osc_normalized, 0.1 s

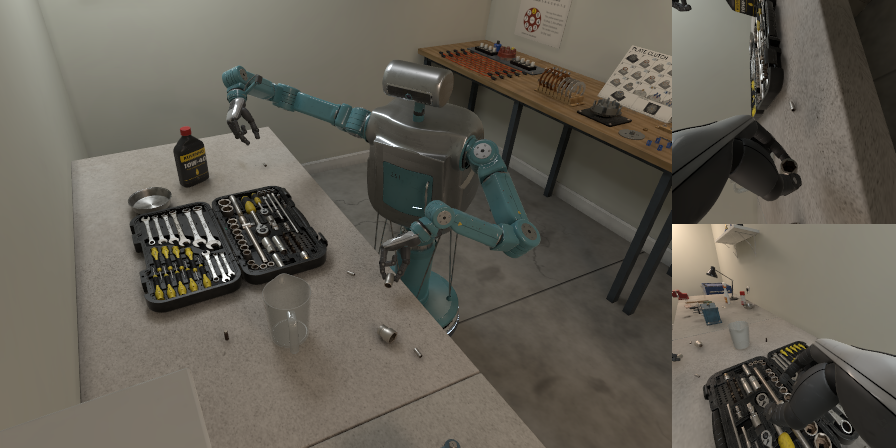R 520 -393 1141, -5 62 -79, 100 8 0, 21, tips 15 22 124, 15 72 125, 6 44 74. L 604 189 908, 60 20 -77, -31 95 0, 9, tips 15 -29 124, 15 -62 125, 7 -44 64. Base. Camera 1537 647 1807, -67 -47 -57, -57 82 1

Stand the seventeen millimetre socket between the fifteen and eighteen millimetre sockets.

[0.000, 0.000, 0.000, 0.000, 0.000, 0.000, 0.58, 0.000, 0.000, 0.000, 0.000, 0.000, 0.000, 0.000, 0.000, 0.000, 0.018, -0.053, 0.018, -0.032, 0.085, 0.067, 1.00, 0.000, 0.000, 0.000, 0.000, 0.000, 0.000, 0.000, 0.000, 0.000, 0.000, 0.000, 0.000]
